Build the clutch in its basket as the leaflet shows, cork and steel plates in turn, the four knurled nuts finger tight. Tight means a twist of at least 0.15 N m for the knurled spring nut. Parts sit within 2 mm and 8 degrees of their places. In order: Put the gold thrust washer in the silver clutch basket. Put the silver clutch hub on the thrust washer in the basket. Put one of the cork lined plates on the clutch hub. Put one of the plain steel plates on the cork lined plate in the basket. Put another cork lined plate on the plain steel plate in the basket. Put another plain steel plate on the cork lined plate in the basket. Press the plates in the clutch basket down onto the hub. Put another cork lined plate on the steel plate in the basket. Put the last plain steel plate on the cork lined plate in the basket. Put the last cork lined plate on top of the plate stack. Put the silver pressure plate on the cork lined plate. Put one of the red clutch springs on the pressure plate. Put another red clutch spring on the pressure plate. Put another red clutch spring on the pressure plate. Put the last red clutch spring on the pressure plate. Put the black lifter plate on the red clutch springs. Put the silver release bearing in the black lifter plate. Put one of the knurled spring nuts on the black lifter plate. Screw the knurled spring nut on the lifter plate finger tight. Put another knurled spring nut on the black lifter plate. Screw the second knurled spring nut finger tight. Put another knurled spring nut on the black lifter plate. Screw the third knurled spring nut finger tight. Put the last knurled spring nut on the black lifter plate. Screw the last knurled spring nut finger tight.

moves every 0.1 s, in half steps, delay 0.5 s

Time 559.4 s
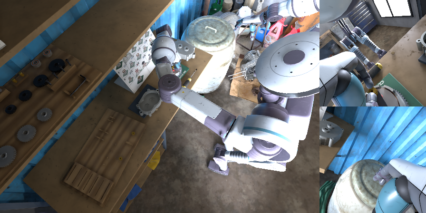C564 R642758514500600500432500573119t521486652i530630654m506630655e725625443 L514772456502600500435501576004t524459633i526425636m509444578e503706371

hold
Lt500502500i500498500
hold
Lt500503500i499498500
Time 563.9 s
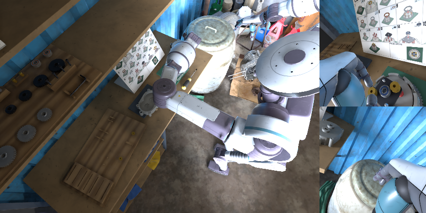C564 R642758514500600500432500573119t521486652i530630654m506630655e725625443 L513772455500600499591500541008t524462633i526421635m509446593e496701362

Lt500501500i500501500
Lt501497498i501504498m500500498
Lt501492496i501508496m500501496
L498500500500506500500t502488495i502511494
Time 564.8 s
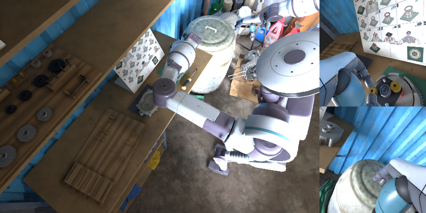C564 R642758514500600500432500573119t521486652i530630654m506630655e725625443 L513772455500600499591500541003t524460632i527425635m509446590e496701362

L496502501502614498500e452486395
L496502503502614498500t502488495i502512494m500499497e459486396
L498502502502610498500
L498502502502598498500e476492423
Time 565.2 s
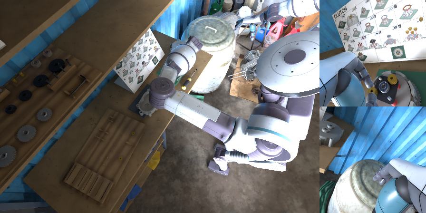C564 R642758514500600500432500573119t521486652i530630654m506630655e725625443 L513772455499600499600501498003t524459632i527425635m509447585e493691357

L500502502503586495500m500499498
L500502502501576496500e491486463
L500502502501566496500
L500502502502560498500
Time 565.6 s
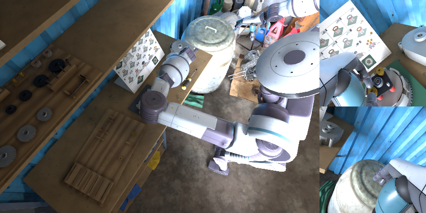C564 R642758514500600500432500573119t521486652i530630654m506630655e725625443 L512772455499600499575500434003t523459633i527425635m509446582e484687337

L502502502502556498500
L502500502502554498500
L502500502502554498500e495560495
L500502502500556498500e496588499
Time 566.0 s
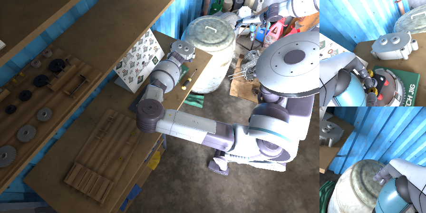C564 R642758514500600500432500573119t521486652i530630654m506630655e725625443 L512772455499600499521499402003t524459633i527425635m509445579e481684326

L500502502500556498500
L502502500500560498500
L502502502500568500500
L504502501500578500500e521548561
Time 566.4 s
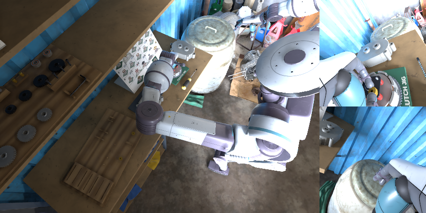C564 R642758514500600500432500573119t521486652i530630654m506630655e725626443 L512772456499600500476500403003t524459633i526425635m509445579e480686324

L504502501498590500500
L504502501498602500500e541520604
L506502501498610500500
L506502501498612502500e559492623
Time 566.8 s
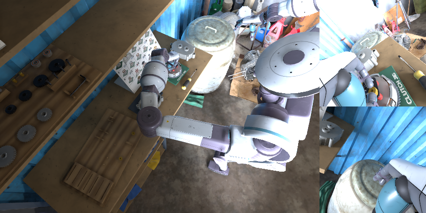C564 R642758514500600500432500573119t521486652i530630654m506630655e724625443 L512772456500600501439501421003t524459633i526425636m509445579e480702326

L506502499496614503500
L504502499497614505500e569476613
L504504497497602505500
L502504498497580505500
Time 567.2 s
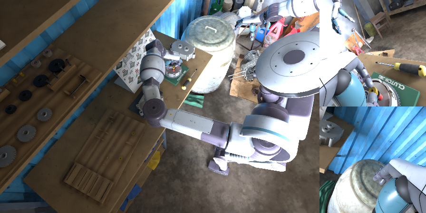C564 R642758514500600500432500573119t521486652i530630654m506630655e725625443 L513772457501600501406501466004t525459633i526425636m509445579e486711340

L500504498497552505500e528484540
L498504498497524505500
hold
hold
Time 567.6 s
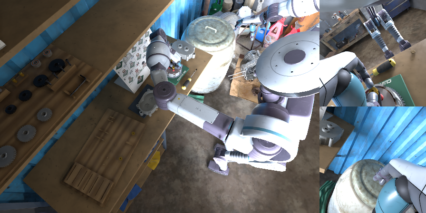C564 R642758514500600500432500573119t521486652i530630654m506630655e725626443 L514772457502600502415501553003t527459633i527425635m509445579e498709363

hold
Lt498494497i501506497
Lt501500500i500501500
Lt500501500i500499500
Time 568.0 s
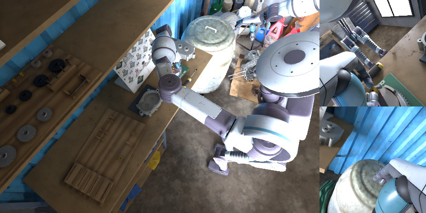C564 R642758514500600500432500573119t521486652i530630654m506630655e725625443 L514772457502600500435501576004t527459633i527425635m509445579e504706372

Lt500501500
Lt500501500i500498500
Lt500501500i500498500
Lt500504500i499497500
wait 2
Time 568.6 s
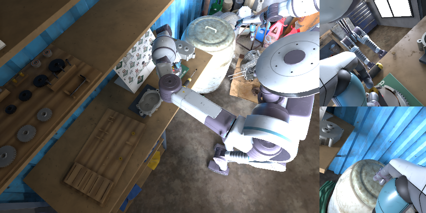C564 R642758514500600500432500573119t521486652i530630654m506630655e725625443 L514772457502600500435501576004t527460633i527425635m509445579e504706372

Lt499500500i500499500m500501506
L500496500500488500500t498499500i500499500m500500507
L498492500500468500500m500500507
L498492500500440500500m499500507e470508459
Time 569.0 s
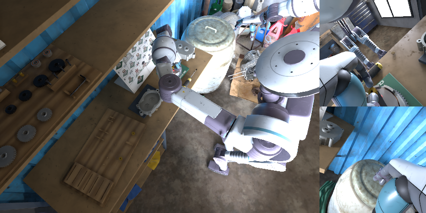C564 R642758514500600500432500573119t521486652i530630654m506630655e725625443 L514772456501600499435501576007t527462633i526423635m509445579e504706372

L496496501500412500500m499500506e453512431
L494498501502394500500m500500505
L494498499502388500500e435518388
L495498497502386498500m500500502e435508380
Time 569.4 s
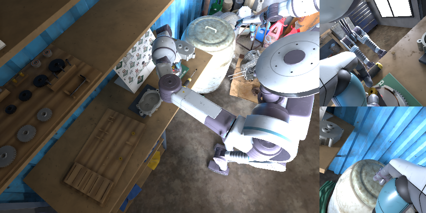C564 R642758514500600500432500573119t521486652i530630654m506630655e725625443 L514772457501600499433501574010t526464633i526421635m509445583e504706372

L497498496504388497500t499500501
L497502496504400497500e453494389
L498504498506422497500
L500508500506448497500
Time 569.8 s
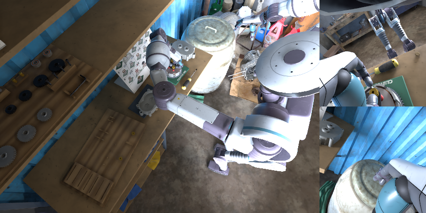C564 R642758514500600500432500573119t521486652i530630654m506630655e725625443 L514771457500600499407500536010t525463633i526420635m508445590e495708360

L500514500
L500510500502494500500
hold
hold
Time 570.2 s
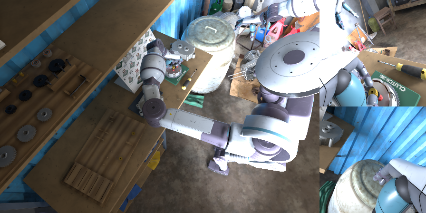C564 R642758514500600500432500573119t521486652i530630654m506630655e725625443 L513771457499600498412498452010t524463633i526420635m508445593e484708338

hold
Lt500498500i500502500
Lt500495500i500505500
hold
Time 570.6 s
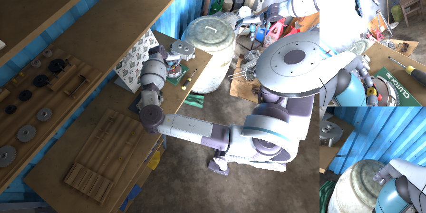C564 R642758514500600500432500573119t521486652i530630654m506630655e725625443 L513773457500600500426500433010t524463634i526420635m508445593e482708331

Lt500501500i501505500
Lt500499498i500503498
Lt501492496i502508496m500500497
Lt502485493i503513493m500501496
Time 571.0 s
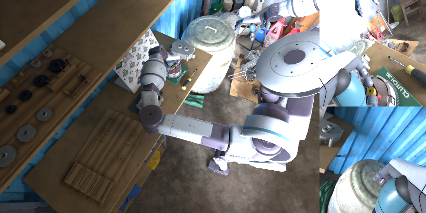C564 R642758514500600500432500573119t521486652i530630654m506630655e725625443 L513773457500600500426500433009t524463634i526421635m508445593e482708330

Lt502484493i503514493
L500500500500504500500t502484493i503515492m500500496
L500500500500522500500m500500496e507506517
L500500500500540500500m500500496
L502500502500550500500i501516492m500500496
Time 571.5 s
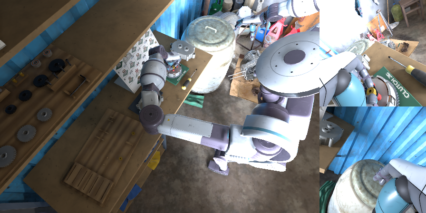C564 R642758514500600500432500573119t521486652i530630654m506630655e725625443 L513773457500600500426500433005t524461633i527425635m508445592e482708331

L502500502498554500500e523508557
L502500502498554500500m500500496
L502500500498552500500
L502502500498534500500m501499497
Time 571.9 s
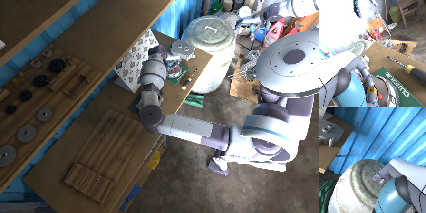C564 R642758514500600500432500573119t521486652i530630654m506630655e725625443 L512773457500600501422501438003t525459633i529425635m508446587e482709332

hold
hold
L502502500500518500500i501516491m500499499e508492521
L502502500500532500500
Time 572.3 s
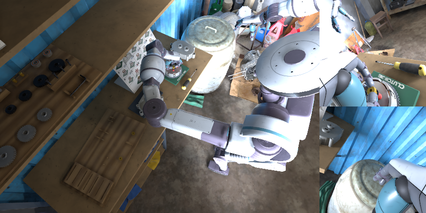C564 R642758514500600500432500573119t521486652i530630654m506630655e725626443 L513773457501600501406501465003t526459633i529425636m508446583e486711342

L502502502500528500500
hold
L500502500
hold
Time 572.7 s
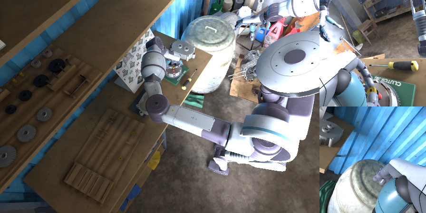C564 R642758514500600500432500573119t521486652i530630654m506630655e725626443 L513773457501600500401501484004t527459633i529425636m509445580e489712347

L500502500500504500500
L500502500500518500500
L502502500500530498500
L502502500498526498500
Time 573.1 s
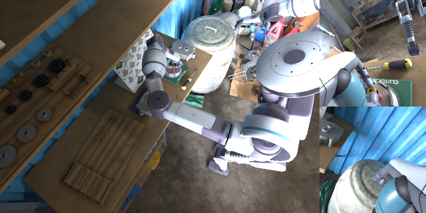C564 R642758514500600500432500573119t521486652i530630654m506630655e725625443 L513773457500600501400500500005t528460633i526425636m509444579e491711351

hold
L500502500t497484493
hold
Lt497483492i504517490
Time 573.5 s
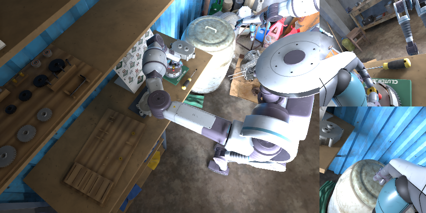C564 R642758514500600500432500573119t521486652i530630654m506630655e725625443 L513773457500600501400500504005t528460633i526425636m509444579e491711353

Lt497483491i504518489
L500502500500504500500
L500502500500518500500
L502502500500532500500e518490531
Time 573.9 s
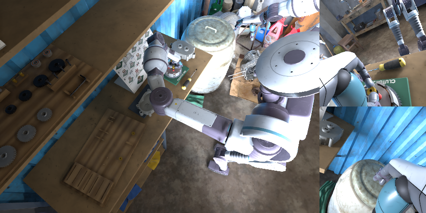C564 R642758514500600500432500573119t521486652i530630654m506630655e725625443 L513773457501600500401501515005t528460633i526425636m509444579e494711356

L502502502500526500500
hold
hold
hold
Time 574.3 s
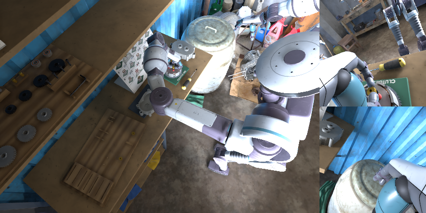C564 R642758514500600500432500573119t521486652i530630654m506630655e725625443 L513773457500600500401500516005t528460633i530425636m509444579e494711356

L503502504500518500500
L503502504500532500500
L503502504498526500500
L503502504498512500500
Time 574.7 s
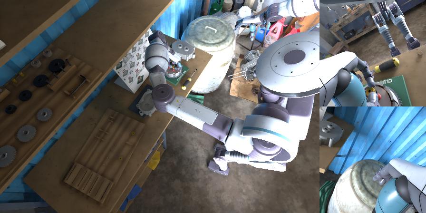C564 R642758514500600500432500573119t521486652i530630654m506630655e725625443 L513773456501600500405500530004t527459633i531426635m509444579e496709360

hold
hold
Lt498487494i499514492
Lt499496498i499505498
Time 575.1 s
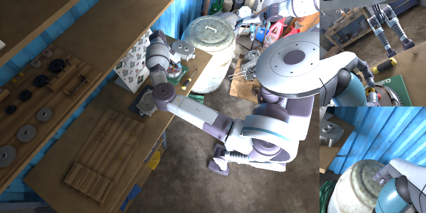C564 R642757514500600500432500573119t521486652i530630654m506630655e725625443 L513773456501600500409501541004t527459633i531426635m509444579e497709363

Lt500501500i501500500
Li501499500
Lt500501500
Lt500501500i500499500
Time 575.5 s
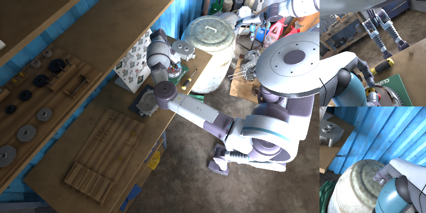C564 R642758514500600500432500573119t521486652i530630654m506630655e725625443 L513773456501600500411501545004t527459633i531426635m509444579e499709364

Lt500503500i501497500
Lt500504500i501496500
hold
Lt499501500i498498500m500501505
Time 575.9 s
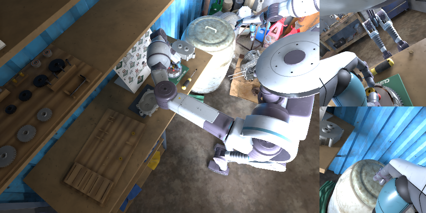C564 R642758514500600500432500573119t521486652i530630654m506630655e725625443 L513773456501600500411501545005t528460633i531425635m509444579e499709364

L500498500t498500500i497499500m500502509
L500484500t497499500i497500500m500502509
L500468500i498500500m499500507
L500464502500496500500i497500500m499500505e495476497
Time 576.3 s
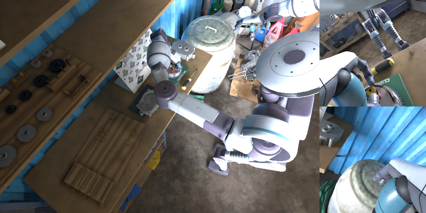C564 R642758514500600500432500573119t521486652i530630654m506630655e725625443 L513773457501600500411501545009t528463633i531422636m509444579e499709365

L499472506500490500500t499500500
L498482509500480500500m500500503
L498492511500470500500
L496498513500464500500
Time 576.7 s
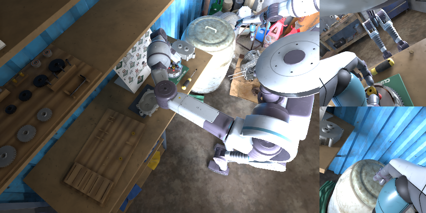C564 R642758514500600500432500573119t521486652i530630654m506630655e725625443 L513773457501600500411501545011t526464633i529420636m509446585e499709365

L497502515502460500500
L497502515502460500500e483502475
L497500515502460500500e483498475
L497498515502460500500e483500473
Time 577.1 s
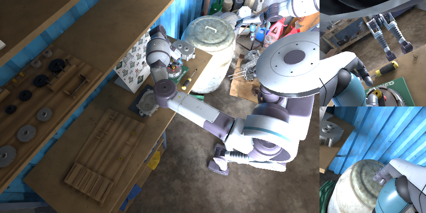C564 R642758514500600500432500573119t521486652i530630654m506630655e725625443 L513766458500600500408501539010t524463633i526420635m508446592e498705364

L497500515502460498500e482504471
L497500515502460500500
L497498515502460500500
L497498515502462500500
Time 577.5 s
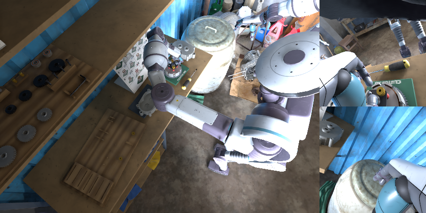C564 R642758514500600500432500573119t521486652i530630654m506630655e725625443 L513766461500600500401500512010t524463633i526420635m508446593e495707359

L497500517502462500500
L497500517502460500500e485492472
L499500514502460500500
L496500513502462500500
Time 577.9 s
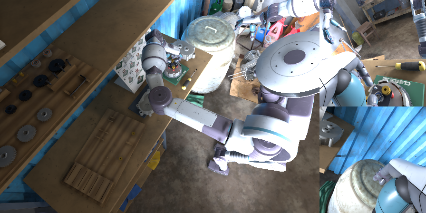C564 R642758514500600500432500573119t521486652i530630654m506630655e725625443 L512766464501600500401501487010t524463633i526420635m508446593e492706354

L498504511502464500500
L500508510502472500500
L499512508502482500500
L499510504
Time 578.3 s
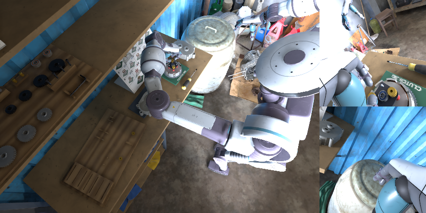C564 R642758514500600500432500573119t521486652i530630654m506630655e725625443 L512766467500600500408500460010t524463633i526420635m508446593e489706349

hold
hold
hold
L500512500e500498502
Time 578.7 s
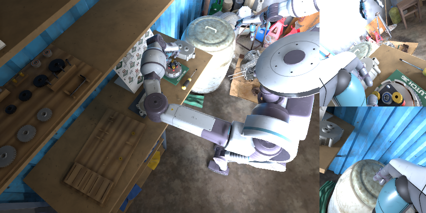C564 R642758514500600500432500573119t521486652i530630654m506630655e725625443 L511767470501600500424500436010t524463633i526420635m508446593e487705345

L498522500
L498528500
L498526500
L500516500
hold
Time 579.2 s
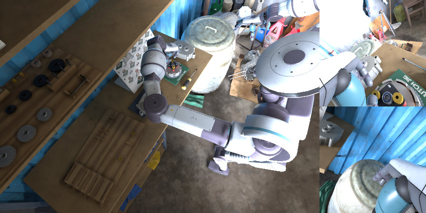C564 R642758514500600500432500573119t521486652i530630654m506630655e725625443 L511768471501600501426501433010t524463633i526420635m508446593e487705344

hold
L500500500
Lt500499500i500502500
Lt500496500i501505500
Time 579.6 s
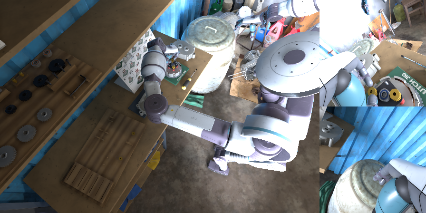C564 R642758514500600500432500573119t521486652i530630654m506630655e725625443 L511773471501600501426501433010t524463633i526420635m508446593e487708344

Li501505500
Li501505500
Lt500499499i500503498m500500499
Lt501492496i501509495m500500497
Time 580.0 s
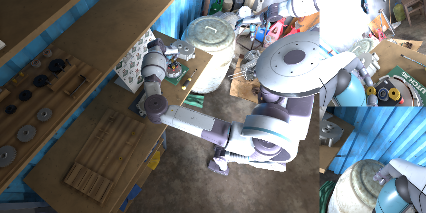C564 R642758514500600500432500573119t521486652i530630654m506630655e725625443 L511774471501600501426501433010t524463633i526420635m508446593e487708344

Lt502485492i503515491m500501496
Lt502483492i503516491m500500496
L500498500500502500500t502483493i503517492m500500496
L500498500500516500500t502483493m500500496
L500498502500532500500m500500496
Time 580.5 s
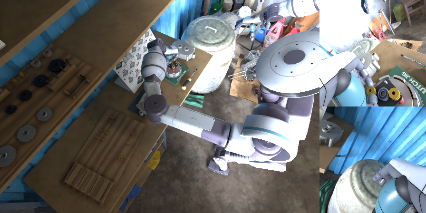C564 R642758514500600500432500573119t521486652i530630654m506630655e725625443 L511774471501600501426501433006t524461633i527424636m508446593e487708344

L500498502500540500500m500500496
L500500502498542500500e525502548
L500498502498544500500m500500496
L502498502498542500500
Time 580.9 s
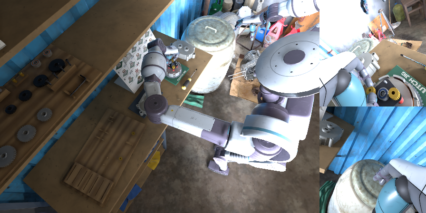C564 R642758514500600500432500573119t521486652i530630654m506630655e725625443 L511774471501600501425501434003t525460632i527425635m508446587e487708344

L500498502498526500500
Lt500484492m500499498
hold
L500498500
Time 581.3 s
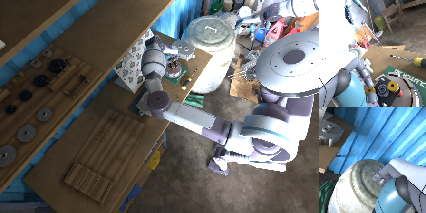C564 R642758514500600500432500573119t521486652i530630654m506630655e725625443 L511774471501600501411501454003t525459633i527426635m509446583e491711351

L500498500500504502500
L500498500500518500500
L500498502500532500500
L500500502500526500500
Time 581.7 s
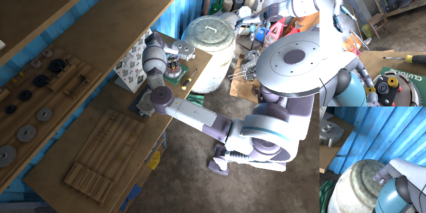C564 R642758514500600500432500573119t521486652i530630654m506630655e725625443 L511774471501600500404501472003t526459633i527426635m509445580e494711358

hold
hold
hold
Lt499492497i502509496
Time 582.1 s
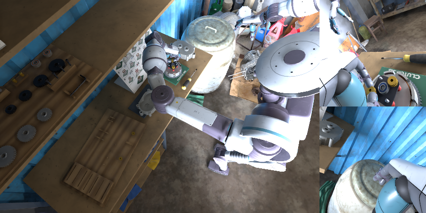C564 R642758514500600500432500573119t521486652i530630654m506630655e725625443 L511774471501600501402501480003t526459633i527425635m509445579e495711359

Lt501500500i500501500
Lt500501500i500499500
hold
Lt499501499i500500499
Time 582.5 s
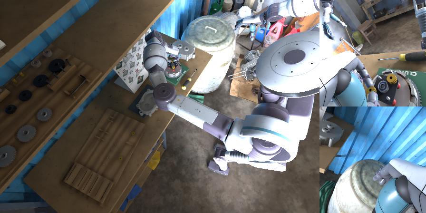C564 R642758514500600500432500573119t521486652i530630654m506630655e725625443 L511774471501600501401501487003t527459633i527425635m509445579e498711363

Li500500499
Lt500503499i500498499
Lt500503500
Lt500502501i500498500
Lt500500501m500500501
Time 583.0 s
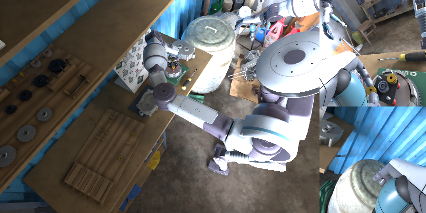C564 R642758514500600500432500573119t521486652i530630654m506630655e725625443 L511774471501600501401501488006t527461633i526423636m509445579e498711363

L500488500t499499500m500501507e498486500
L500468500t498500500m500502509e496474501
L491452485500498500500m500501509
L478456455500494500500t498500501m500499507
L460466428500490500500
L451478411500484500500t499500500m500499503e443488401
